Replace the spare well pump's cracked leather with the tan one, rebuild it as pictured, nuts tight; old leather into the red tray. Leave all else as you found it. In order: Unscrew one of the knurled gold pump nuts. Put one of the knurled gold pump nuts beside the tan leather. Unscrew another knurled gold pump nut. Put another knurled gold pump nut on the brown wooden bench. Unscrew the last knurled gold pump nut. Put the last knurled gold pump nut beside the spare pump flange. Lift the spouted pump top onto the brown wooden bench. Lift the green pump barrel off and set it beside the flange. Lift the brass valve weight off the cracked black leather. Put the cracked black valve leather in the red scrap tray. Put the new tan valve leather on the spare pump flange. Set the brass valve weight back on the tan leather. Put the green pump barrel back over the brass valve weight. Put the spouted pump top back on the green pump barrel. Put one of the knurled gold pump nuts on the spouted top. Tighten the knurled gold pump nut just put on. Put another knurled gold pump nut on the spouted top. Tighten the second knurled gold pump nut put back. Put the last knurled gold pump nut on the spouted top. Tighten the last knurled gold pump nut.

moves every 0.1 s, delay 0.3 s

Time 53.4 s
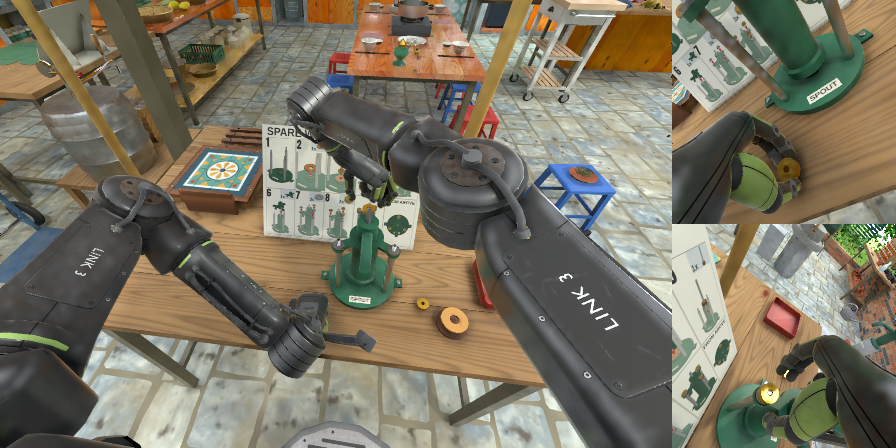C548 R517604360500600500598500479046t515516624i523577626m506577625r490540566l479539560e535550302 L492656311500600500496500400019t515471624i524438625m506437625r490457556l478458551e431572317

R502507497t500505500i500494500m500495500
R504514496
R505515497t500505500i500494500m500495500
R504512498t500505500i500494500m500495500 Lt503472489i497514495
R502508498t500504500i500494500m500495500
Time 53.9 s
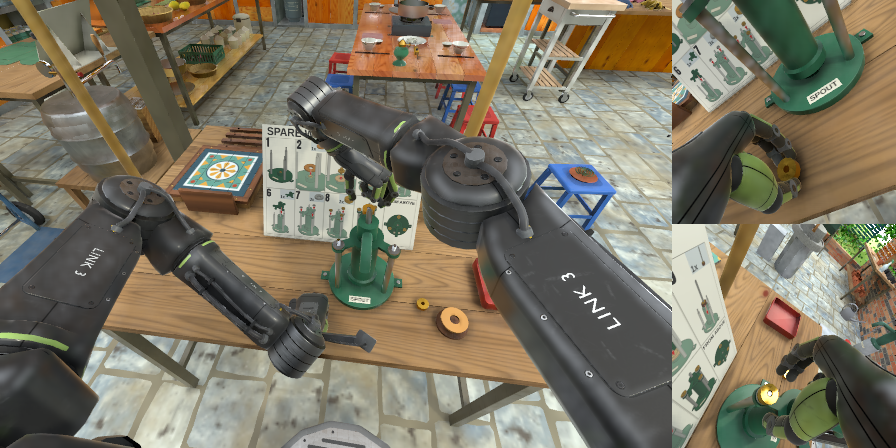C548 R518606360500600500598500479042t515518625i523574626m506575625r490540566l479539560e537551302 L492656311500600500496500400019t515471624i524438625m506437625r490457556l478458551e431572317

R501505498t500504500i500494500m500495500
Rt500505500i500494500m500495500
Rt500505500i500498500m500495500
Rt500505500m500495500
Rt500500499i500500499m500495500
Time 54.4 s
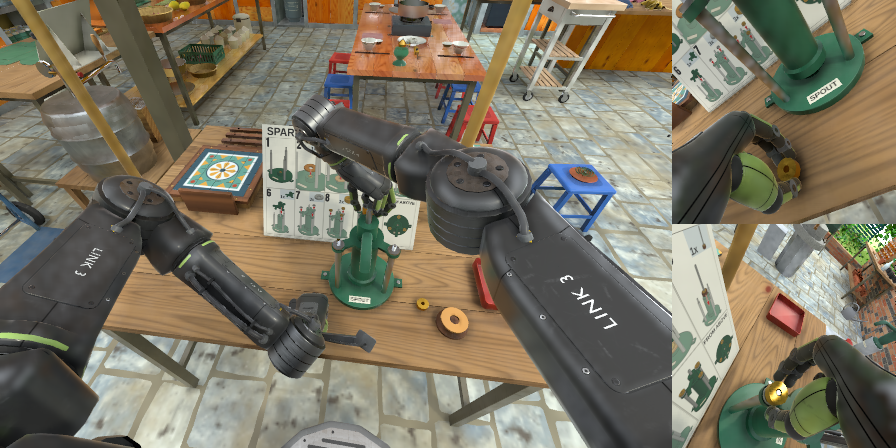C548 R519612359500600500598500479027t515524625i523566626m506567625r490540566l479539560e537553303 L492656311500600500496500400019t515471624i524438625m506437625r490457556l478458551e431572317

Rt500502499i500496499m500499499
Rt501517495i499488497m500493497r500501499l500500498
Rt503530490i498483495m500488494r500500497
Rt503531489i497483494m500487494l501500497
R501499499500498500500i497483494m499487494r500500497
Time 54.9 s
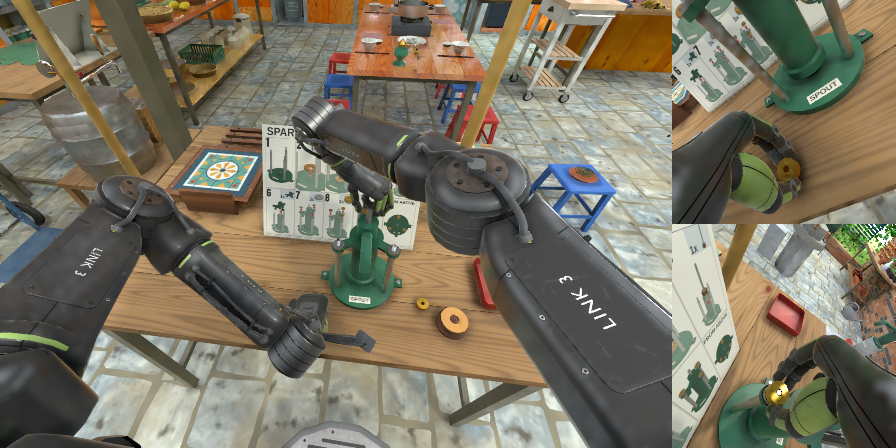C548 R519612359500600500598500479021t515527624i524564626m506563625r490540566l479539560e537553303 L492656311500600500496500400019t515471624i524438625m506437625r490457556l478458551e431572317

R502500499500487500500m499487494r500500497l501501498e518501504
R502499498500473500500r500500497l500500498
R502500498500462500500t505532486i497480492m500486493r500500497l500500498e544498506
R502500499500455500500t505531487i497481493m500487494r500500497l500500498
R502500499500453500500m500488494l500501498e546493500
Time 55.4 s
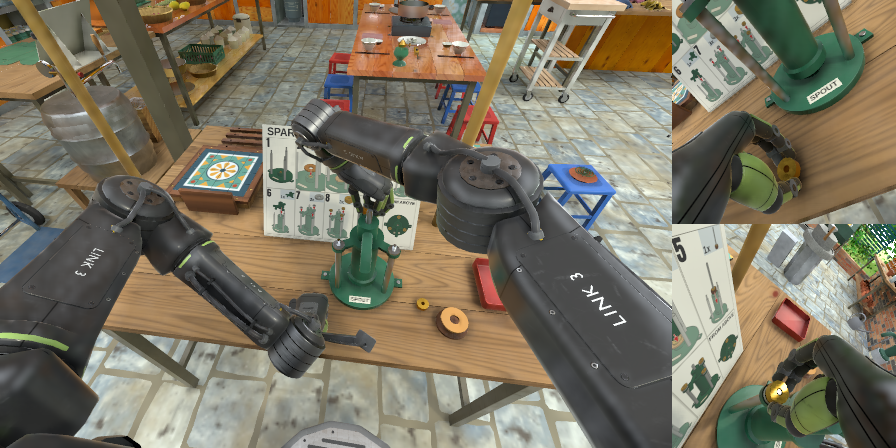C548 R519612359500600500600500499018t515529624i524564626m506561625r490540561l479540556e545553304 L492657311500600500496500400019t516471624i524438625m506437625r490457556l478458551e431572317

R502500499500452500500t505534485i496479492m500486493r500501498l500501498
R501500499500452500500t505538482i496477491m499484492r500501498l500501498
R501500499499456501500t505539481m499483492l500501498
R500500498499472501500r500501499
R500500498500490500500i493476490
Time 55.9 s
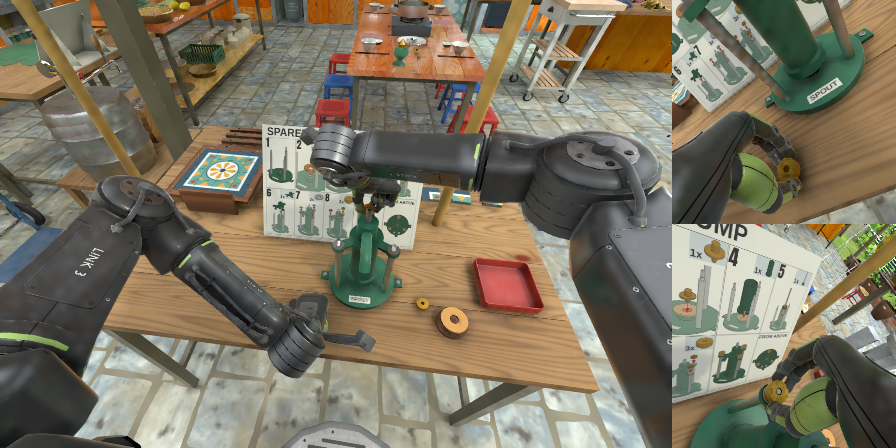C548 R519612360501600501566499575018t515530624i525564626m507561624r490541558l478541552e569548304 L491656311500600500496500400019t516471624i524438625m506437625r490457556l478458551e431572317

L500500499
Rt507538482r499501499
R499500498t506530488i496481493m499488494 Lt501479493i498511496m500510496
Rt502511497i500493498m500496498r500501500 Lt500493498i499504499m500504499
Rt499499500i502501500m500501500r501499501 L500498499t500501500i500499500m500499500
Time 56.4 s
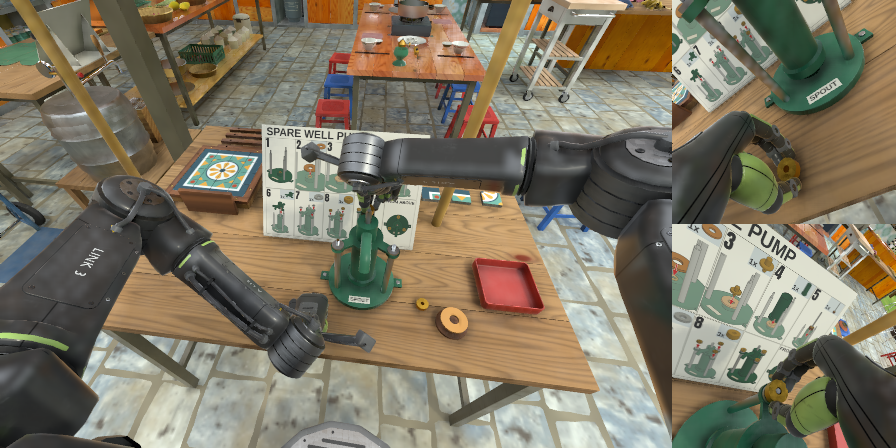C548 R519612360500600501545499589017t514530624i524564626m507560624r490542557l478542551e575547302 L491656311500600500496500400019t516471624i524438625m506437625r490457556l478458551e431572317

R499500499t499497500i501503500m500503500 L499490499t500503500i500497500m500497500
R500500499500504500500t499495500i500504500m500504500 L497480502500499500500t500504500i500495500m500495500
R500500499500523500500t500484500i500515499m500517500r500499502l501498502 L490469509500497500500t500513500i500486500m500485499r500502504l500502504e484474501
R499499500500544500500t500483500i499515499m500523500r499499506l500498505 L482463516500494500500t500511500m500487499r500501503l500501503e476468498
R498498500500552500500t501488500i499511499m500516500l500499504 L476461520500492500500t500507500i500492500m500492500r500502507l501502506e470466494
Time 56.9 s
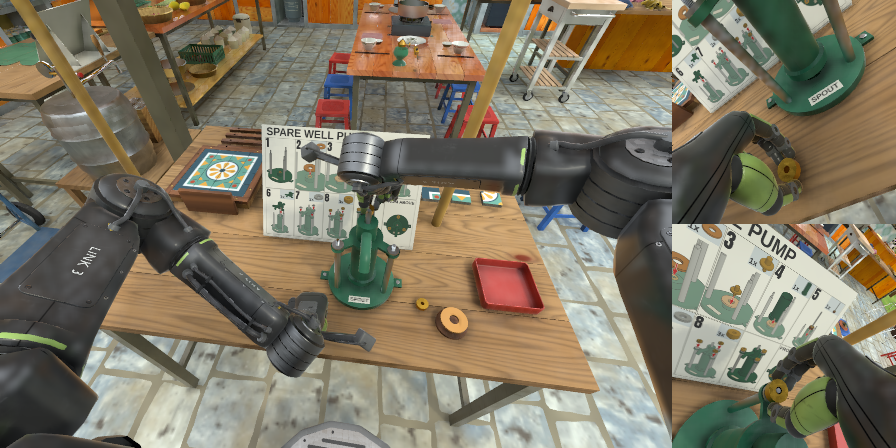C548 R519612359500600501547499588023t514527624i525568626m507564625r491541557l478542551e575547302 L491652311500600500496500400025t515475624i524434625m506434626r490457556l478458551e429570317

R499498499500549500500i498503500m500505500l500499503 L473461522500492500500r500500504e466466490
R504498500500531500500i499500500r500500502l500500502 L473460523500492500500t500499500r500500504l500500503
R509499501500512500500r500500502 L475461523500492500500r500500502l500500502
R513498502t500501500r500500502l501500502 L479464521500492500500r500500502l500500502
R513499500500501500500r500500502l501500502 L481469518500493500500e478479484
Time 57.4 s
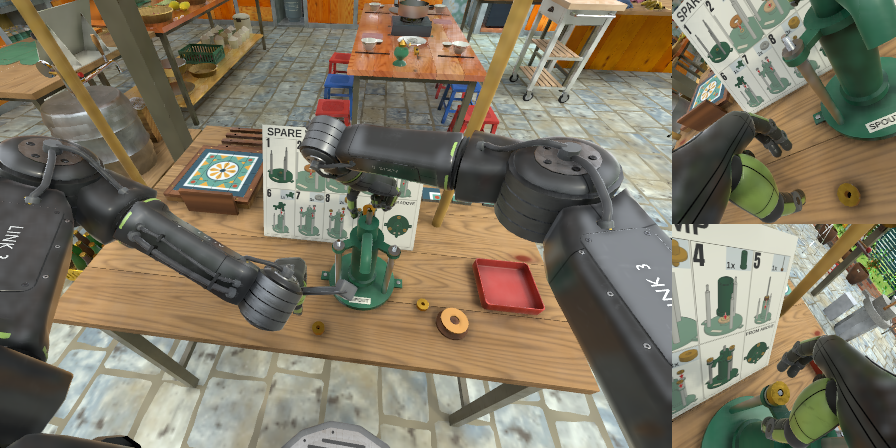C548 R519612360500600500595500532055t515512624i524582625m507582625r490540563l478539556e556552305 L479633322500600500510500400047t515484624i524423625m506422626r490459563l479460557e414553312

R513499495 L483474515500495501500r500501501
R515499491500501499500l500500502 L486479512500496501500r500501501
R519498494 L493487506
R520499501501502500500t499506500 Lr500500501
R516499510t500508500
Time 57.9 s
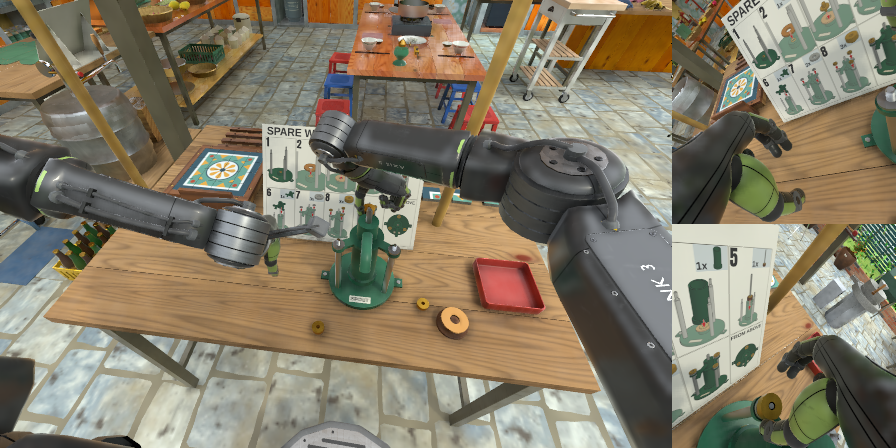C548 R525612359500600500596500529059t516508624i524581625m507582625r490540566l479539559e561551305 L469617332500600500521500402046t515484624i524423625m506422626r490459565l478460559e402542304

R510498516t503509500 L501499500
R499498517500501500500t507508501
R489499514500502500500t509504501
R482500505t507499501
R481499495501501500500t506494501
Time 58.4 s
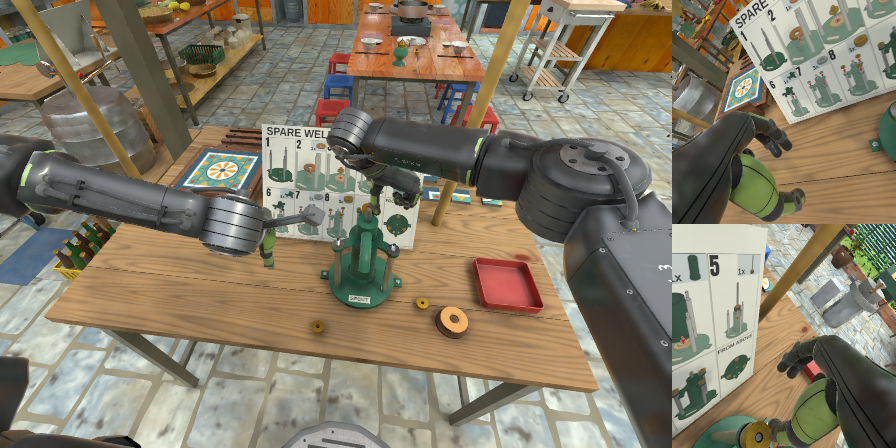C548 R531611364500600500596500527049t511518624i524581625m507582625r490540566l479539560e561551305 L468616333500600500521500402046t515484624i524423625m506422626r490459566l478460559e400542304

R485499486t503490501
R492500480500501500500t498487501
R502500480t493487500
R511500482t491490500
R518499490499501500500t490498499e515493499
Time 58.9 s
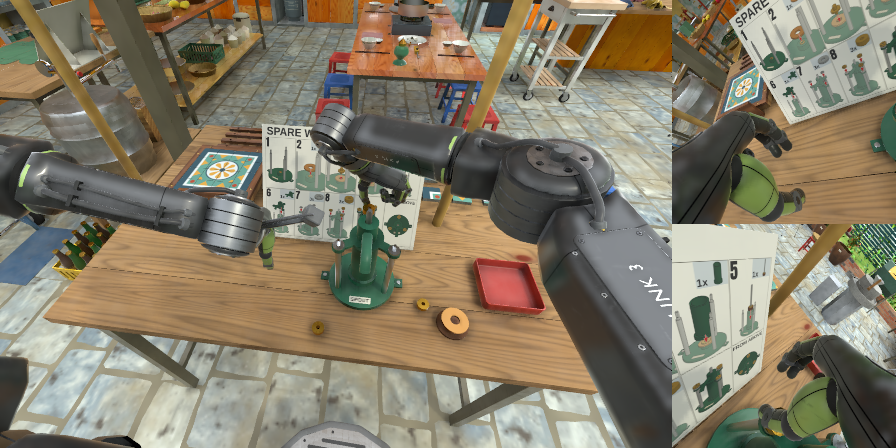C548 R524611362500600501597500524050t527516625i524581625m507582625r490540566l479539560e557551304 L468616333500600500521500402046t515484624i524423625m506422626r490459566l478460559e401542303

R520499500t490504500
R516499510500501500500t492509500
R510499516t497510500
R499498517501502500500t504511500
R490499514t510510501
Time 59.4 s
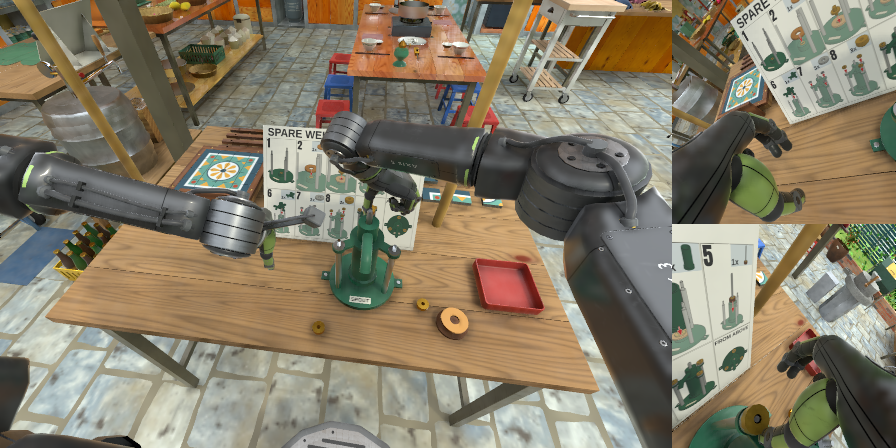C548 R530612360500600500597500523064t508503623i524581625m507582625r490540566l479539560e563550305 L468617333500600500521500402046t515484624i524423625m506422626r490459566l478460559e401542305

R483499506t515504502
R480500498500501500500t516496502e482508500
R483501488500502500500t512489502e492507500
R489502481t507483502e502501500 L500499498
R498502478t500478503e512499500
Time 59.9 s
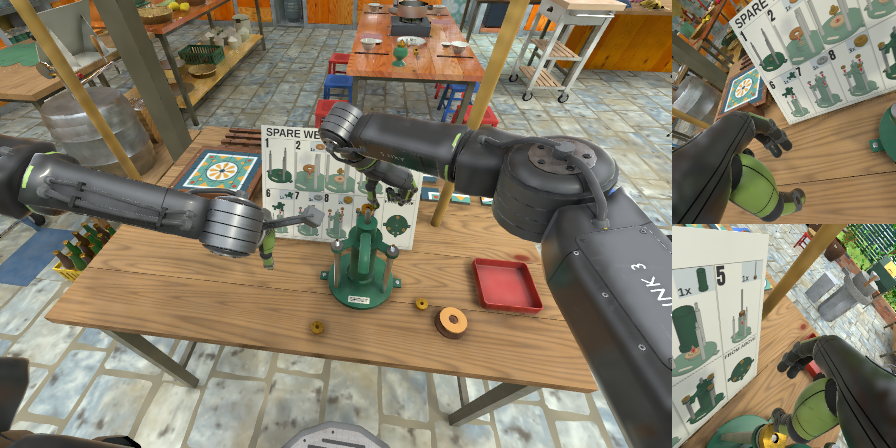C548 R527611365500600500598500521038t514528622i524581625m507582625r490540566l479539560e555552305 L468617333500600500521500402046t515484624i524423625m506422626r490459566l478460559e400542304

R507502480499500500500t495475503e515498500
R512502486t488475502e513498500
R514502493498500500500t482479501
R511502501t476484501
R506502507t473491501
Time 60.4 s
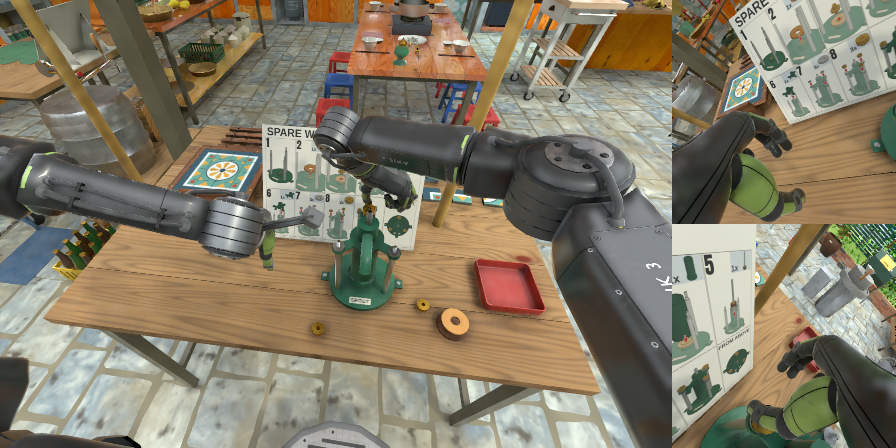C548 R528611359500600502599500517053t540513623i524581625m507582625r490540566l479539560e561550304 L468617332500600500521500402046t515484624i524423625m506422626r490459566l478460559e401542303

R497501509499498499500t473498500
R490501508499499499500t476503500
R484502501t477505499
R482501493500499500500t477506498
R486501485t480505497e497506500
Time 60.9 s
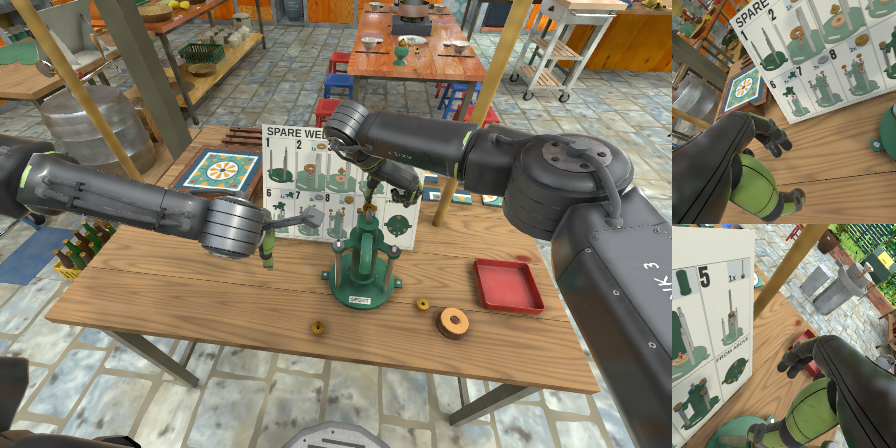C548 R530611365500600501599500515064t521503624i524581625m507582625r490540566l479539560e557551304 L468616333500600500521500402046t515484624i524423625m506422626r490459566l478460559e401542304

R495500480499500500500t483507497
R506499481t493508499
R513499486500501500500t510504502
R516500494t515502502e514494499
R516499501t514500502e509491499
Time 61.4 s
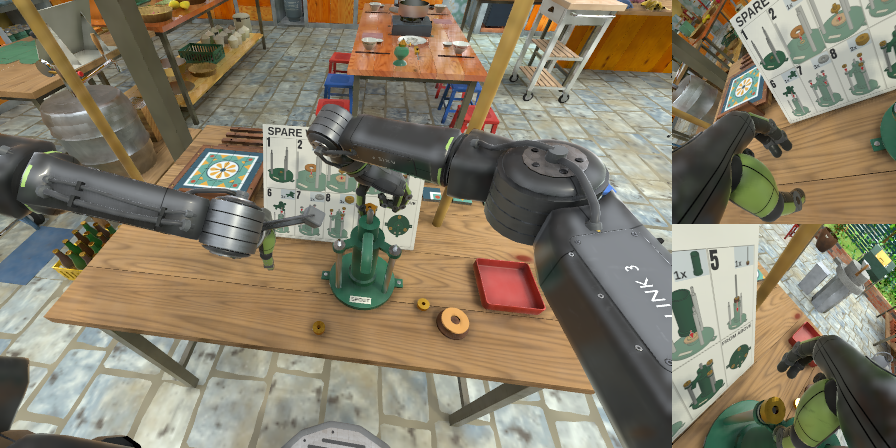C548 R525611359500600500599500514056t498511622i524581625m507582625r490540566l479539560e558552305 L468616333500600500521500402046t515484624i524423625m506422626r490459566l478460559e402542304

R512498509500501500500t508500501
R506498514t505500501
R497498515t507500501e482509502
R490498514501502500500t511498501e476511501
R483500506t510494501
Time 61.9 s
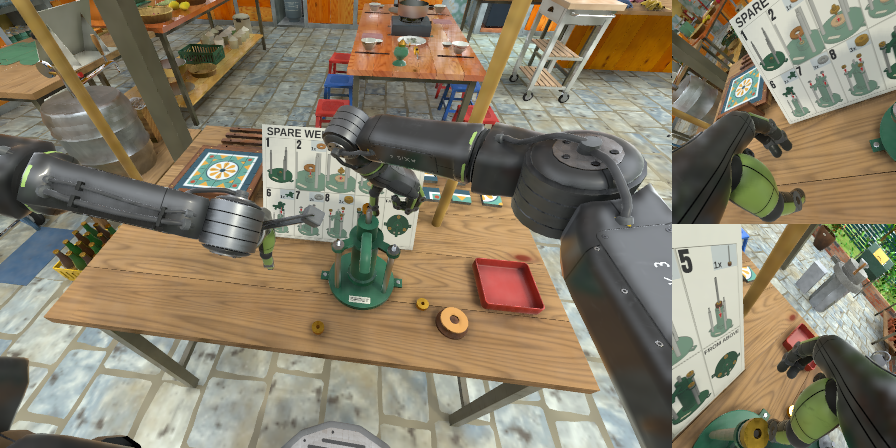C548 R531611361500600500599500513052t507514624i524581625m507582625r490540566l479539560e560550305 L468616333500600500521500402046t515484624i524423625m506422626r490459566l478460559e401542304

R479501496t507490500
R484500486500501500500t502489500
R492500480t497489500
R504499480500501500500t494494500
R513499483t493498500
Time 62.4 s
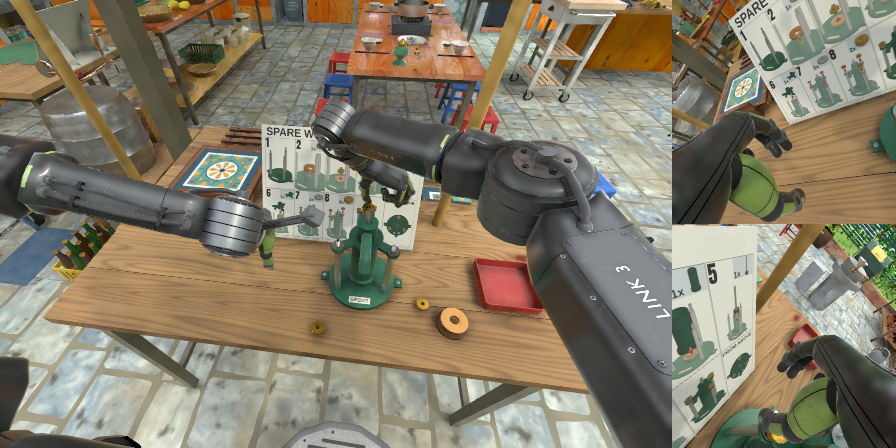C548 R525611362500600500599500510053t523513624i524581625m507582625r490540566l479539560e553552304 L468617333500600500521500402046t515484624i524423625m506422626r490459566l478460559e401542303

R518499492500501500500t493502500
R519499502t495506500
R514499511500502500500t498509500
R508499516t502511500
R499499517t507511501
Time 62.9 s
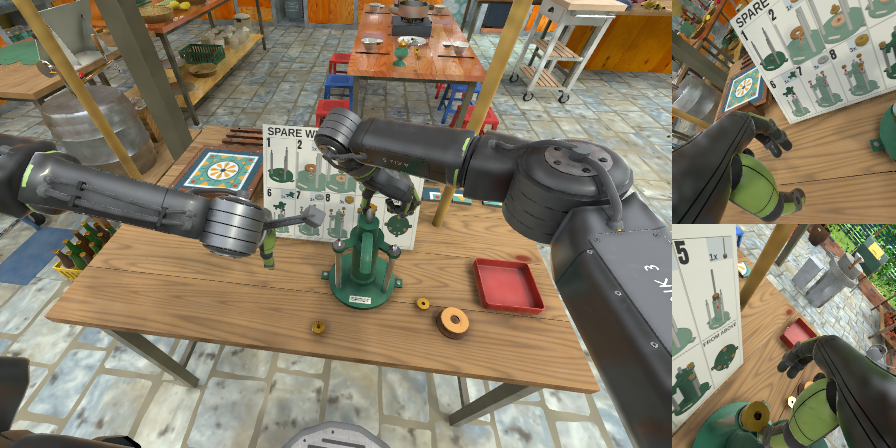C548 R529611357500600501600500509064t512503624i524581625m507582625r490540566l479539560e561552305 L468616333500600500521500402046t515484624i524423625m506422626r490459566l478460559e401542304

R491499515501502500500t513507502
R484500508t516500502
R480501497500502500500t511494501
R484500486t505491501
R491500481500501500500t499491501
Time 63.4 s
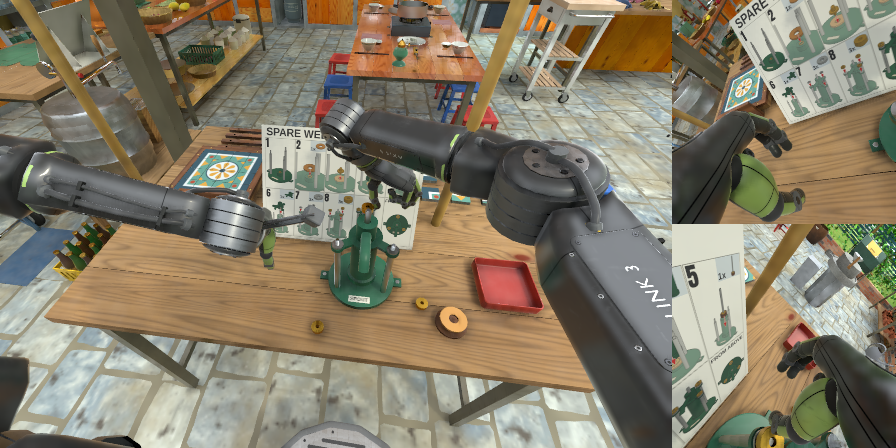C548 R528611364500600500600500507044t517522624i524581625m507582625r490540566l479539560e553552305 L468617333500600500521500402046t515484624i524423625m506422626r490459566l478460559e401542304

R495499483t495494500
R494499490t493498500
R490499499t494501500
R487499504t496502500
R491499504
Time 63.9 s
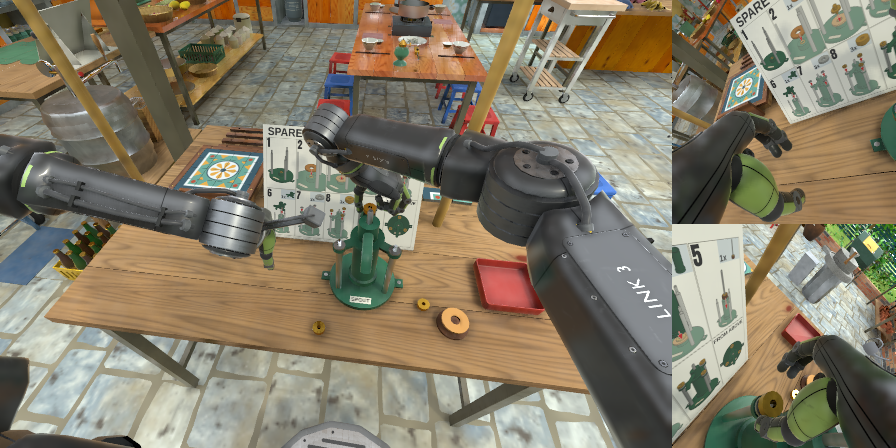C548 R522611358500600501600500505056t519510625i524581625m507582625r490540566l479539560e553552305 L468616333500600500521500402046t515484624i524423625m506422626r490459566l478460559e401542304

hold
hold
hold
hold
hold
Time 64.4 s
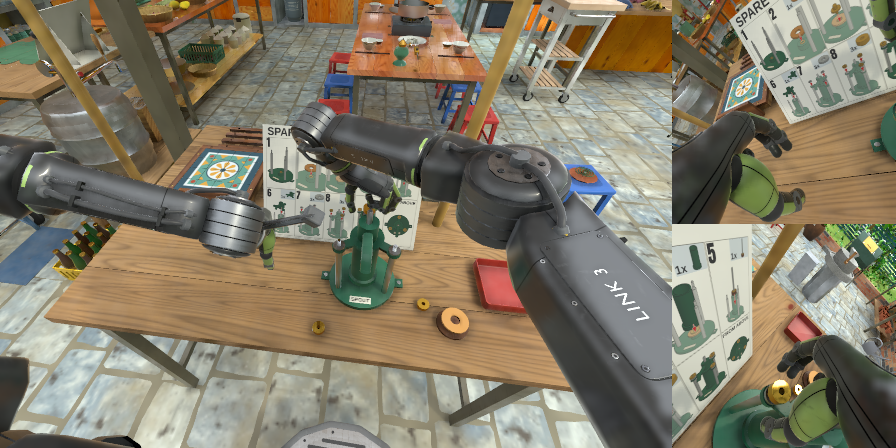C548 R519611360500600500600500505055t516512625i524581625m507582625r490540566l479539560e547553304 L468616333500600500521500402046t515484624i524423625m506422626r490459566l478460559e402542304

R505499499
R510499499500500501500
R512499499
R512499498
R512499492
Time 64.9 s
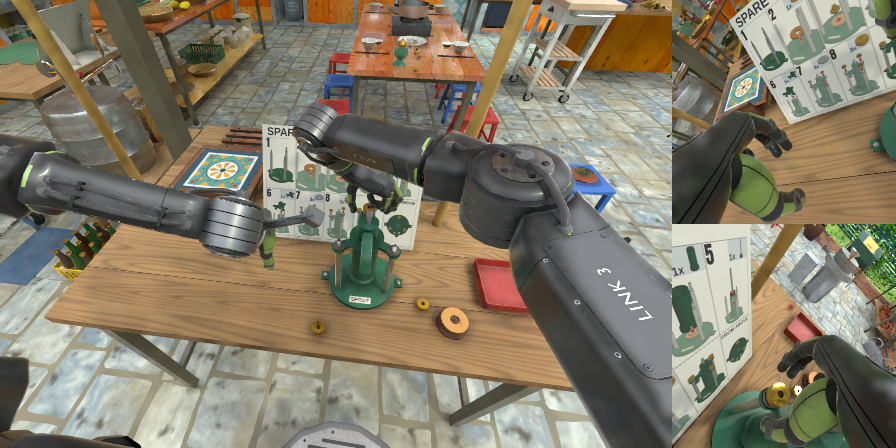C548 R521611360500600500600500505055t516512625i524581625m507582625r490540566l479539560e550553305 L468616333500600500521500402046t515484624i524423625m506422626r490459566l478460559e401542304

R513499487
R517499490
R520499498t501505499
R517499507t502506499
R511499514t504505500
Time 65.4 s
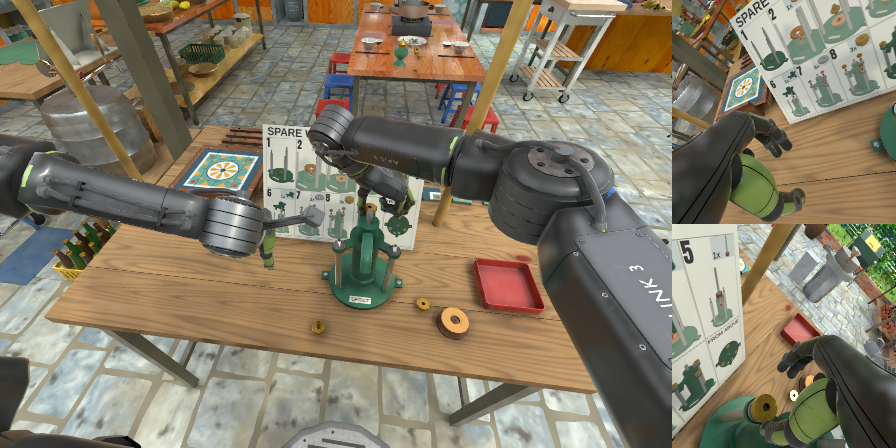C548 R527611357499600500600501505058t513509624i524581625m507582625r490540566l479539560e559552305 L468616333500600500521500402046t515484624i524423625m506422626r490459566l478460559e401542304

R501499516t505502500
R492499514t505498501
R485499508t503496501
R482499500t501494501
R484499490t499493501
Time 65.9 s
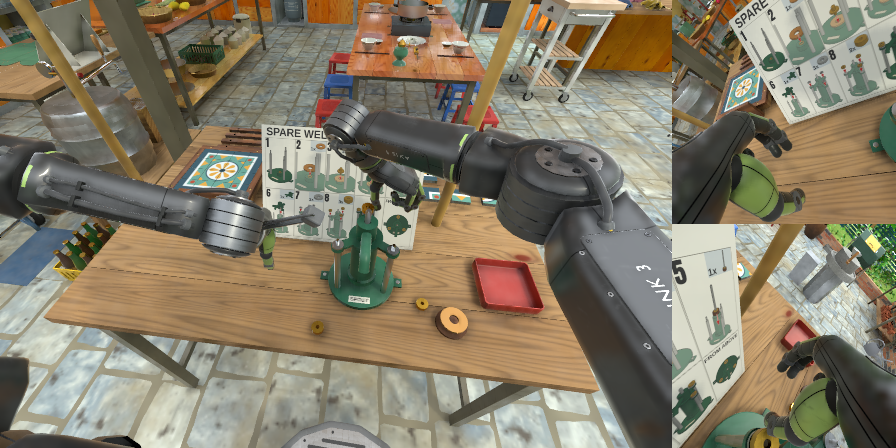C548 R531611362499600500600501505048t515518624i524581625m507582625r490540566l479539560e558552305 L468616333500600500521500402046t515484624i524423625m506422626r490459566l478460559e401542304

R489499484t496494500
R493499484t495497500
R493500489t495500500
R490500497t498501500
R488499502t499502500
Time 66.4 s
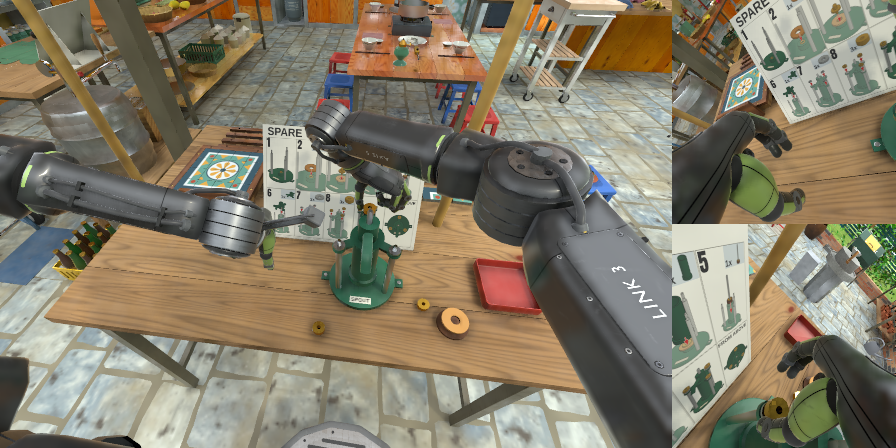C548 R523611360500600500600500505057t517510625i524581625m507582625r490540566l479539560e553552305 L468616333500600500521500402046t515484624i524423625m506422626r490459566l478460559e402542304

R492499502
R497499500
hold
hold
hold
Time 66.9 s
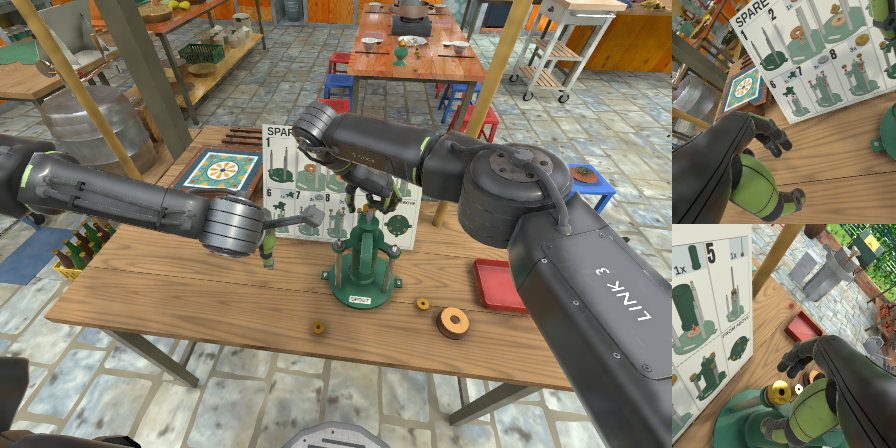C548 R519611360500600500600500505055t515511625i524581625m507582625r490540566l479539560e547553304 L468617333500600500521500402046t515484624i524423625m506422626r490459566l478460559e401542304

hold
Rt500504499i500495500m500495500
R501498498500500499500
Rt500505500i500495500
Rt500504500i500495500m500496500
Rt500504500i500495500m500496500
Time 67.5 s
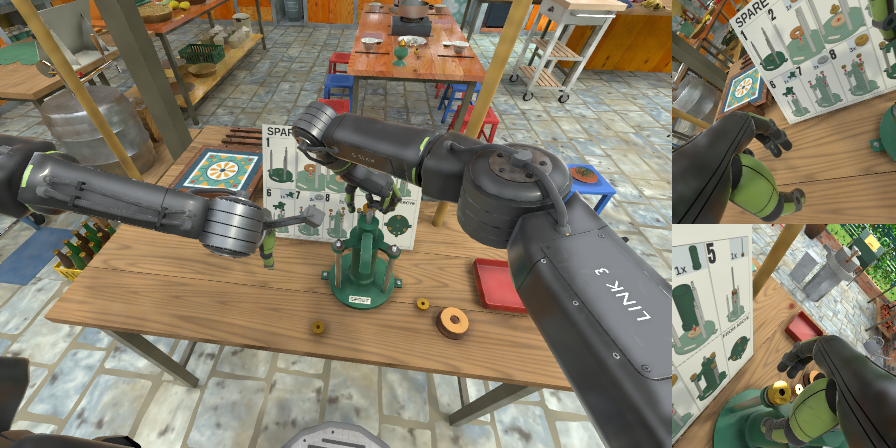C548 R519611360500600500600500505051t515513624i524579625m507579625r490540566l479539560e547553304 L468616333500600500521500402046t515484624i524423625m506422626r490459566l478460559e401542304

Rt500504500i500495500m500496500
Rt500504500i500495500m500496500
Ri500495500m500496500
Rt500504500i500495500m500496500
Rt500504500i500495500m500496500
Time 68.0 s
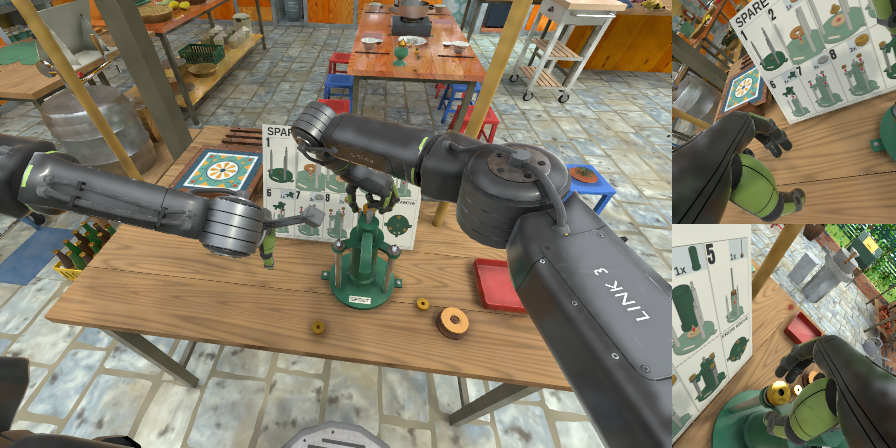C548 R519611360500600500600500505038t515519624i524572625m507573625r490540566l479539560e547553304 L468616333500600500521500402046t515484624i524423625m506422626r490459566l478460559e401542304

Rt500504500i500495500m500496500
Rt500504500i500495500m500496500
Rt500504500i499500500m500496500
R501499498500498500500t500504500i500501500m500496500
R501498498500492500500t500499500m500496500
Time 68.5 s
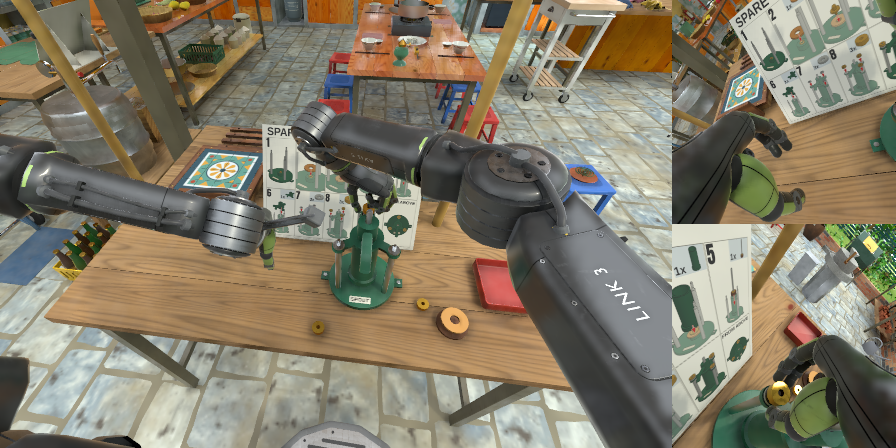C548 R519611360500600500600500505026t515525624i524565625m507567625r490540566l479539560e547553304 L468616333500600500521500402046t515484624i524423625m506422626r490459566l478460559e401542304

R501498498500485500500t500505499i500495499m500498499l500500499
R501496498500482500500t501515496i499490498m499494497r500501498l500500498
R501494498500483500500t502521494i498489497m499492496r500500497l501500497
R501495498500489500500
Ri498489497m500491497r500500497l501501497
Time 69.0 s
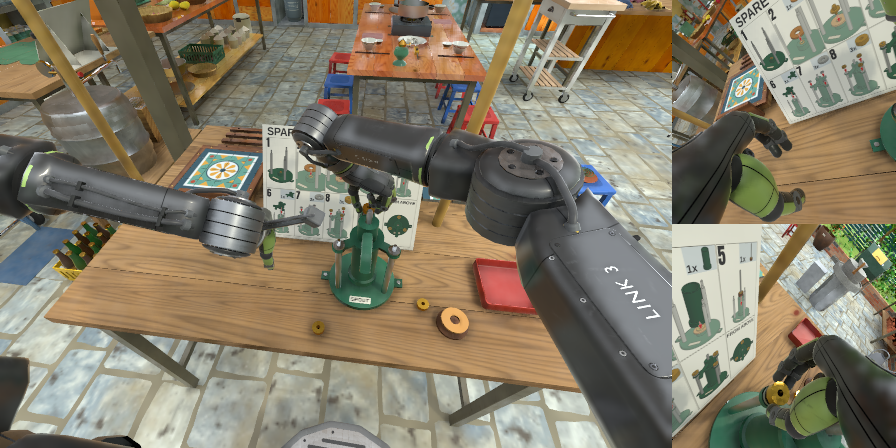C548 R519611360501600500598499520022t515527624i524564625m507564625r490540566l478539559e552551305 L468616333500600500521500402046t515484624i524423625m506422626r490459566l478460559e401542304

Rt502522493i498487496m500490496r500500497
Rt502524491i498485495m500489495l500500498
R501497498t502525491r500500497l500500498 Lt500506500i500494500m500494500
R501494499m499488495l500500498
R503490499t502525491r500501497l500501498
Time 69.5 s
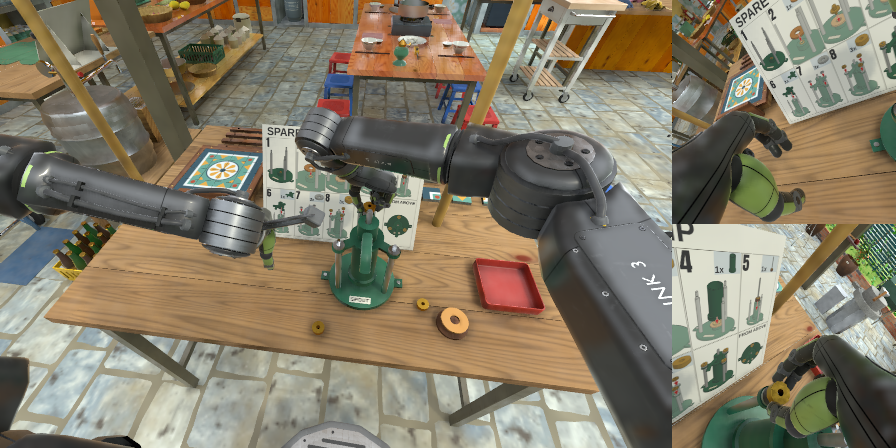C548 R519610360501600500595499533019t515529624i524563626m506563625r490540561l479540555e555549305 L468616333500600500521500402046t515484624i524423625m506422626r490459566l478460559e401542304

R514491497500497501500t503526490l500501498
R527496496500493501500i497485494l500501498e533499499 L503498500
R540507495500490500500r500501499 L515493504500506500500
R546517492500488500500 L528488509500513500500
R542520479500488500500 L535484512500517500500
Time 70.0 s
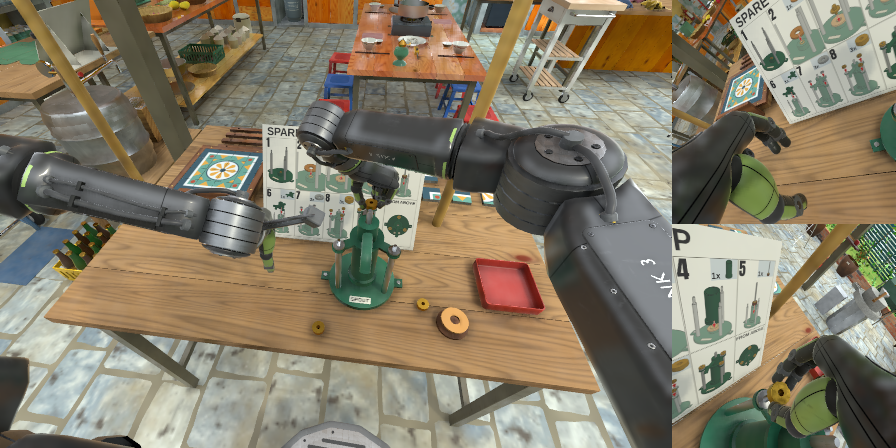C548 R521607359500600500594500534019t514529624i524563626m505563625r490541558l478541553e558547304 L468616333500600500521500402057t515489624i524417625m506417626r490459566l478460559e402542304

R534516465500487500500r499501499 L536483513500518500500e517488508
R527512456500487500500 L535483512501518500500
R521511452499488500500 L535484512501518500500
R514518453499488500500 L536484512500519500500
R506527458499487500500 L536484513500519500500
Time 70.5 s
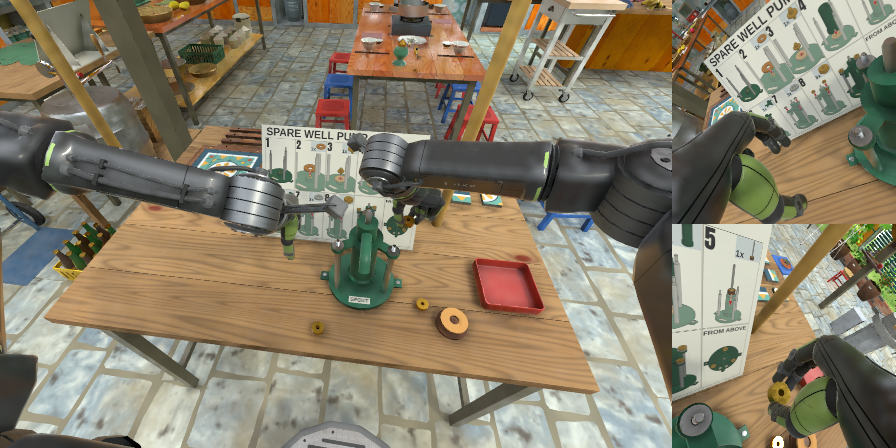C548 R542615349500600501583500556019t515529624i524563625m505563625r490542556l478541551e589549297 L483610339500600499496499400058t515489624i524417625m506417626r490459566l478460559e409537308

R495536467499487500500 L535484514501518500500e520492507
R487541474500487500500 L535484513501518500500e522493507
R483544477500488500500 L535484512500518500500e521496507
R482544478500488500500 L533486510500518499500e520498506
R484540481500490500500 L527493500500517499500
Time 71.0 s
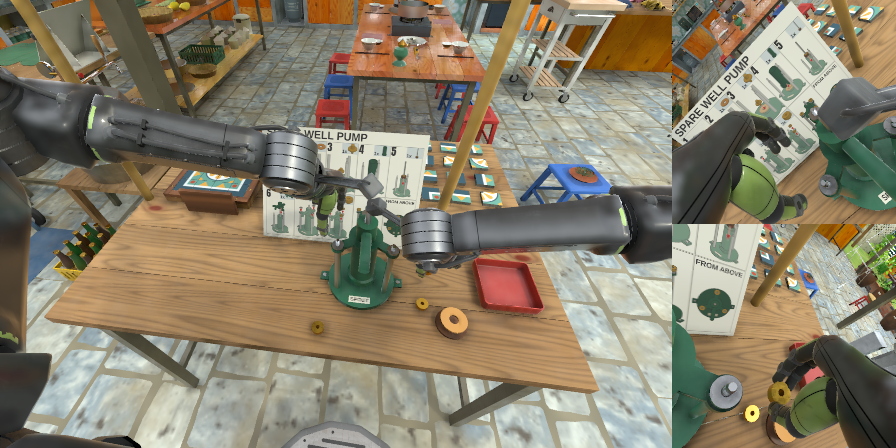C548 R545629328500600500568500574019t515529624i524563625m505563625r490542556l478541551e598556293 L502602347499600500462500407058t515489624i524417625m506417626r490459566l478460559e420533313

R488534485500492500500 L519501489500517500500
R493525490500495500500 L511507482501514500500
R496518494500497500500 L505509482501510500500
R498513498 L502506488500506500500
R500510499
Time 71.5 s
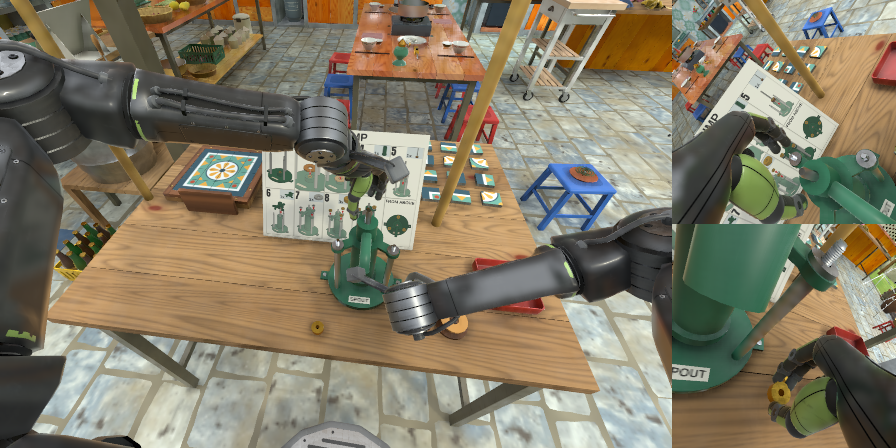C548 R537650318500600500553500585019t515529624i524563625m505563625r490542556l478541551e592569294 L516599347499600500435500424058t515489624i524417625m506416626r490459566l478460559e426534315

hold
R500501499
hold
hold
L498505499500500499500t500493500i500505500m500505500
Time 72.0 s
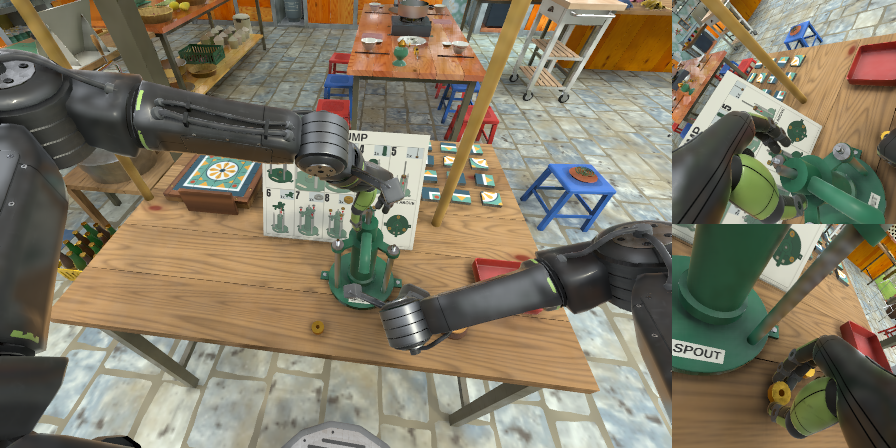C548 R537656318500600500551500586019t514529624i524563625m505563624r490542556l478541551e592571295 L518601344499600500429500429058t515489624i524417625m506416626r490459566l478460559e426535315

L497511499500501499500
L498513499i500505500m500505500
L499510499500501500500t500496500i500505500m500505500
L500507499t500497500i500505500m500506500
L500504499t500497500i500505500m500506500
Lt500497500i500505500m500506500
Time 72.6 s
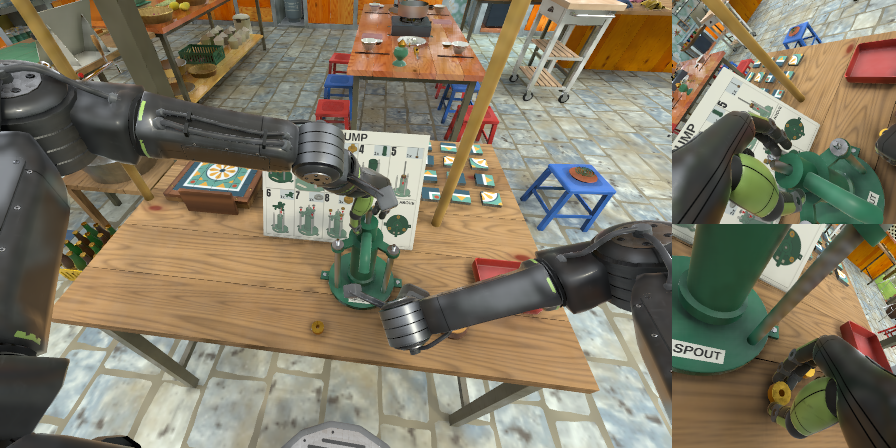C548 R537656318500600500552500586019t514529624i524563625m505563624r490542556l478541551e592571295 L517606344500600500429500430046t515483624i524422625m506422626r490459566l478460559e425538316

Lt500497500i500505500m500506500
Lt500496500i500505500m500501500
Lt500501500i500501500m500502499
Lt501487497i499506498m500508497r500500499
Lt502474493i498512497m500514495r500500497l500500498
